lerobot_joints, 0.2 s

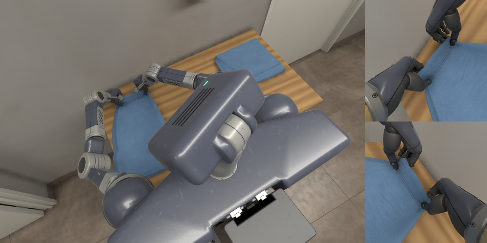R joints 4 64 -72 42 52 -48 18, 670 5 828, -5 3 -100, 93 37 -4, 1, tips 13 35 124, 17 50 125, 3 51 125, -13 48 122, -28 49 109. L joints 21 60 -61 43 65 -54 -22, 673 139 828, -7 -4 -100, -84 55 4, 1, tips 17 -41 124, 21 -59 126, 4 -53 126, -13 -49 122, -28 -51 110. Torso joints 587. Base. Camera -51 105 1794, 42 -17 -89, -51 -86 -7
{"right_j1.pos": 4.1, "right_j2.pos": 64.3, "right_j3.pos": -72.0, "right_j4.pos": 42.0, "right_j5.pos": 52.0, "right_j6.pos": -47.6, "right_j7.pos": 18.4, "right_grip.pos": 1, "right_thumb_x.pos": 13.3, "right_thumb_y.pos": 35.0, "right_thumb_z.pos": 124.4, "right_index_x.pos": 17.0, "right_index_y.pos": 50.3, "right_index_z.pos": 125.3, "right_middle_x.pos": 3.3, "right_middle_y.pos": 51.2, "right_middle_z.pos": 125.3, "right_ring_x.pos": -12.6, "right_ring_y.pos": 48.1, "right_ring_z.pos": 122.3, "right_little_x.pos": -27.8, "right_little_y.pos": 48.7, "right_little_z.pos": 109.2, "left_j1.pos": 20.8, "left_j2.pos": 60.1, "left_j3.pos": -60.5, "left_j4.pos": 43.0, "left_j5.pos": 65.3, "left_j6.pos": -54.0, "left_j7.pos": -22.0, "left_grip.pos": 1, "left_thumb_x.pos": 16.9, "left_thumb_y.pos": -40.6, "left_thumb_z.pos": 123.8, "left_index_x.pos": 20.7, "left_index_y.pos": -59.1, "left_index_z.pos": 125.6, "left_middle_x.pos": 3.9, "left_middle_y.pos": -53.3, "left_middle_z.pos": 126.3, "left_ring_x.pos": -12.9, "left_ring_y.pos": -49.4, "left_ring_z.pos": 121.9, "left_little_x.pos": -27.7, "left_little_y.pos": -50.7, "left_little_z.pos": 109.5, "t1.pos": 587.1, "forward.pos": 0.0, "left.pos": 0.0, "turn_left.pos": 0.0}

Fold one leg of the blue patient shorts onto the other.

{"right_j1.pos": 5.2, "right_j2.pos": 64.8, "right_j3.pos": -72.0, "right_j4.pos": 44.9, "right_j5.pos": 51.3, "right_j6.pos": -49.7, "right_j7.pos": 19.8, "right_grip.pos": 1, "right_thumb_x.pos": 17.6, "right_thumb_y.pos": 58.8, "right_thumb_z.pos": 115.0, "right_index_x.pos": 19.2, "right_index_y.pos": 35.7, "right_index_z.pos": 119.9, "right_middle_x.pos": 4.7, "right_middle_y.pos": 44.8, "right_middle_z.pos": 122.0, "right_ring_x.pos": -12.9, "right_ring_y.pos": 47.1, "right_ring_z.pos": 122.0, "right_little_x.pos": -27.7, "right_little_y.pos": 48.6, "right_little_z.pos": 109.2, "left_j1.pos": 22.1, "left_j2.pos": 60.2, "left_j3.pos": -60.7, "left_j4.pos": 46.2, "left_j5.pos": 64.3, "left_j6.pos": -55.2, "left_j7.pos": -20.1, "left_grip.pos": 0, "left_thumb_x.pos": 17.8, "left_thumb_y.pos": -61.1, "left_thumb_z.pos": 114.9, "left_index_x.pos": 20.0, "left_index_y.pos": -46.5, "left_index_z.pos": 120.9, "left_middle_x.pos": 4.3, "left_middle_y.pos": -45.0, "left_middle_z.pos": 122.2, "left_ring_x.pos": -12.9, "left_ring_y.pos": -49.5, "left_ring_z.pos": 121.9, "left_little_x.pos": -27.6, "left_little_y.pos": -50.6, "left_little_z.pos": 109.5, "t1.pos": 587.3, "forward.pos": 0.0, "left.pos": 0.0, "turn_left.pos": 0.0}
